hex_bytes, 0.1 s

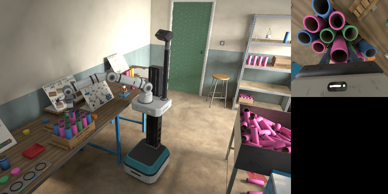R -622 832 1369, 0 100 0, -36 0 93, 53. Base. Camera 1057, 1 43 90, 100 -1 0

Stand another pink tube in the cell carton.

7FE80080E800800800896800800800
